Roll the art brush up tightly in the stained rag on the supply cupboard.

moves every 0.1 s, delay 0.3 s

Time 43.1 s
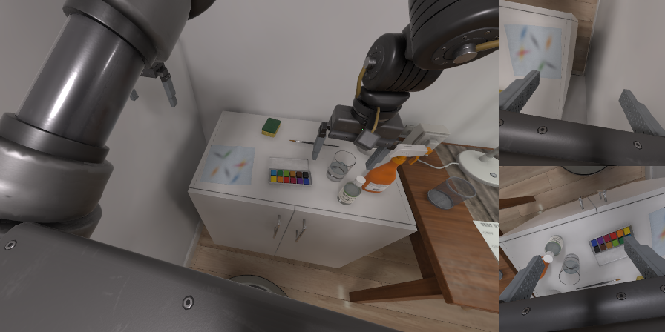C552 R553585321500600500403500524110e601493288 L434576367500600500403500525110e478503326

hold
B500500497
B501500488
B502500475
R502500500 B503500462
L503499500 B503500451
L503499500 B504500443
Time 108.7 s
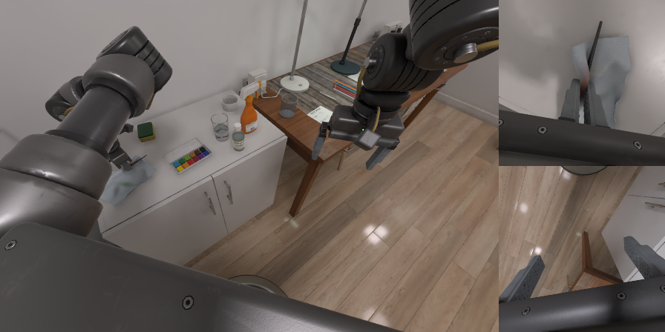C552 R553585321500600500403500524110e601493288 L385643360491599511575514435007e444543349

L500499500
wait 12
L498496503501502501500
L495491508502503502500
L490482516504505505500
L486474522506506507500
L483469525507507508500
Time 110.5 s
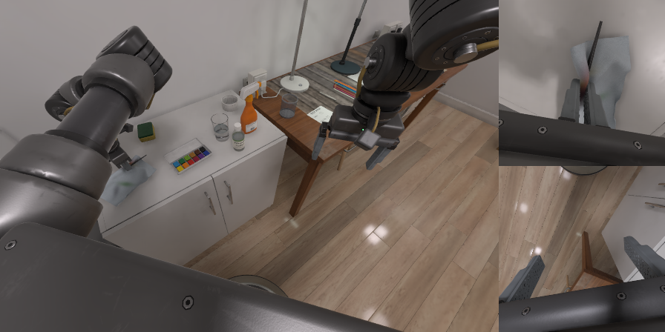C552 R553585321500600500403500524110e601493288 L385642360491599511575514435007e444543349

L484471524506507508500
L489480517505506506500
L497493507502504503500
L506507495499502500500
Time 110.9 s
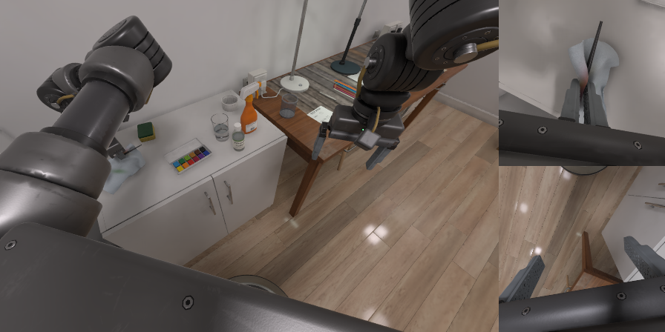C552 R553585321500600500403500524110e601493288 L380632368484597519567525431007e445539349

L513518486497501498500
L516524481496501497500
L516524481495500496500
L514523483494500495500e498509501
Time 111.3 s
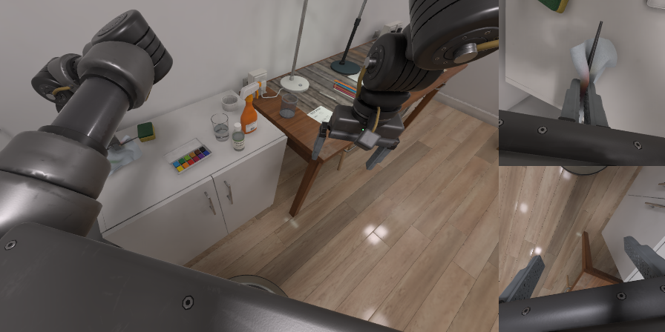C552 R553585321500600500403500524110e601493288 L378630371481595523562530427007e448539348

L513523485493500494500
L513525484492500493500
L514527483490500492500
L513523484491500493500
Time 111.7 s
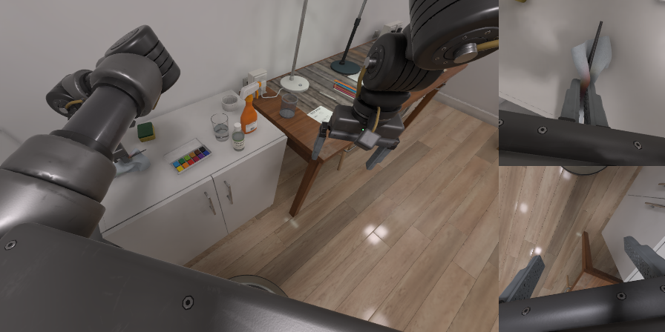C552 R553585321500600500403500524110e601492288 L385639364487598516563521425007e447543349

L511516486494500495500
L514510484497500496500
L516507482498500497500
L515505483498500498500
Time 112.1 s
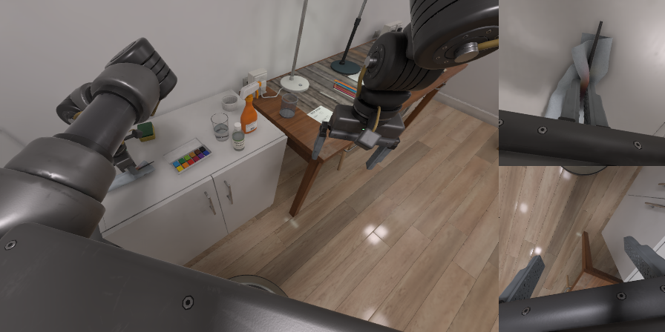C552 R553585321500600500403500524110e601492288 L390649357496600504564505424007e445549349

L511504487
L506503493
hold
hold
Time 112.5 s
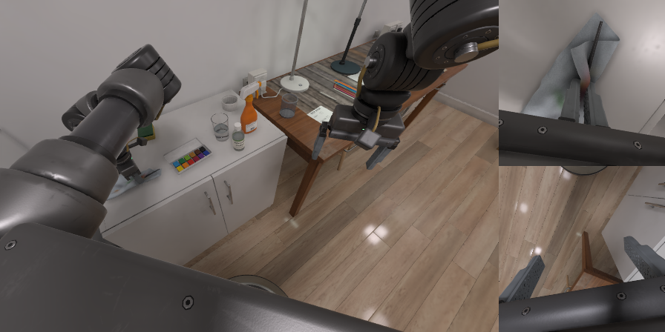C552 R553585321500600500403500524110e601492288 L395652351500600501565501424007e447551349

hold
L498495502
L496488505
L492478509
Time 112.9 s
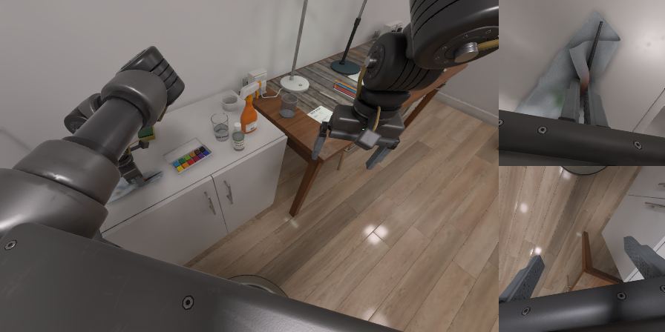C552 R553585321500600500403500524110e601492288 L397653349500600500565500424007e448551349

L490469511
L492462509e494468498
L496459505
L500456499
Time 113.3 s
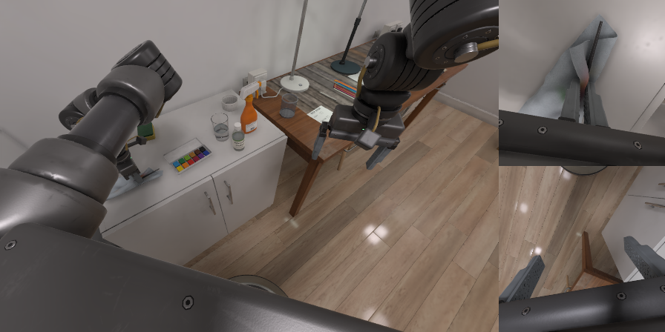C552 R553585321500600500403500524110e601492288 L395646352500600500565500424007e447545349

L505456494
L512464485
L520474477
L525486470
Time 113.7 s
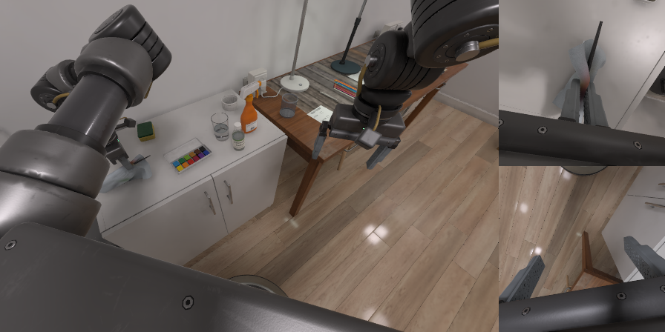C552 R553585321500600500403500524110e601492288 L393631354500600501565500424007e447534348

L527494468
L522501473
L515505483
L504513496
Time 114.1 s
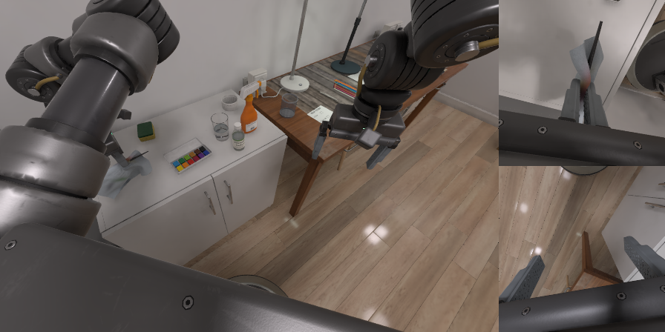C552 R553585321500600500403500524110e601492288 L400619345500600501565501424007e456525344

L494521508e491514506
L487527516e485520509
L485529519
L485529519
